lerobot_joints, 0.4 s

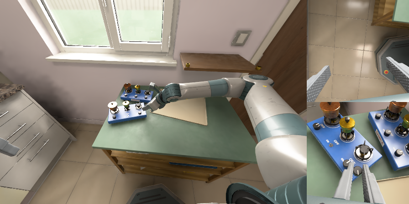R joints 83 40 -95 124 -128 54 47, 598 -37 867, 44 48 -76, 73 -68 0, 20. L joints -3 88 33 133 111 -113 47, 331 466 1025, 0 0 -100, 0 -100 0, 128. Torso joints 624. Base. Head -10 43. Camera 135 -12 1354, 72 -12 -69, -17 -99 0
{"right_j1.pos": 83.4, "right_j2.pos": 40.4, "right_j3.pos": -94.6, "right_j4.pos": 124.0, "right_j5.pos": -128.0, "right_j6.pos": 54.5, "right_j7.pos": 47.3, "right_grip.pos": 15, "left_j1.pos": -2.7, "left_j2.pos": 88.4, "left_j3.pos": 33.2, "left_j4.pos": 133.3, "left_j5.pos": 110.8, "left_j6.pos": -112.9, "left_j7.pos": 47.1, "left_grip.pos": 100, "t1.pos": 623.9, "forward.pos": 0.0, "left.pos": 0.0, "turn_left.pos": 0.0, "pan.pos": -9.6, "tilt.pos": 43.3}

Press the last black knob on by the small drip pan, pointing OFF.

{"right_j1.pos": 86.2, "right_j2.pos": 29.6, "right_j3.pos": -97.0, "right_j4.pos": 113.3, "right_j5.pos": -112.5, "right_j6.pos": 44.7, "right_j7.pos": 24.7, "right_grip.pos": 0, "left_j1.pos": -2.6, "left_j2.pos": 88.5, "left_j3.pos": 33.3, "left_j4.pos": 133.3, "left_j5.pos": 111.0, "left_j6.pos": -112.9, "left_j7.pos": 47.1, "left_grip.pos": 100, "t1.pos": 623.0, "forward.pos": 0.0, "left.pos": 0.0, "turn_left.pos": 0.0, "pan.pos": -9.6, "tilt.pos": 43.3}
